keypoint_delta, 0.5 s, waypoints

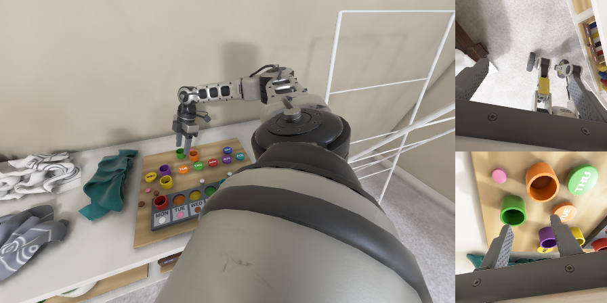R -185 413 467, -25 94 -24, 66 -1 -75, 52. L -403 187 -199, 0 100 0, 40 0 91, 110. Base. Head -66 43. Camera 492, 0 68 73, 100 0 0

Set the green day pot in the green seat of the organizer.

R482509516498500502498502502 L500500500 B501500499 E501500
